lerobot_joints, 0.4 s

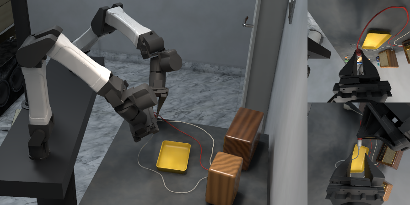R joints 0 0 130 19 65 87, 409 -187 129, 46 42 -78, 85 5 52, 36. L joints 44 49 54 48 63 -34, 422 -123 109, -1 -62 -78, 100 6 -6, 14. Camera 466 -1418 958, -3 85 -52, 100 5 2
{"right_j1.pos": 0.3, "right_j2.pos": -0.1, "right_j3.pos": 130.5, "right_j4.pos": 19.1, "right_j5.pos": 65.1, "right_j6.pos": 87.2, "right_grip.pos": 48, "left_j1.pos": 43.7, "left_j2.pos": 49.4, "left_j3.pos": 53.8, "left_j4.pos": 48.4, "left_j5.pos": 62.7, "left_j6.pos": -34.5, "left_grip.pos": 18}

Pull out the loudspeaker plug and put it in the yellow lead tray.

{"right_j1.pos": 0.9, "right_j2.pos": 0.5, "right_j3.pos": 130.2, "right_j4.pos": 18.8, "right_j5.pos": 65.3, "right_j6.pos": 87.5, "right_grip.pos": 48, "left_j1.pos": 43.7, "left_j2.pos": 49.4, "left_j3.pos": 53.8, "left_j4.pos": 48.4, "left_j5.pos": 62.7, "left_j6.pos": -34.4, "left_grip.pos": 5}
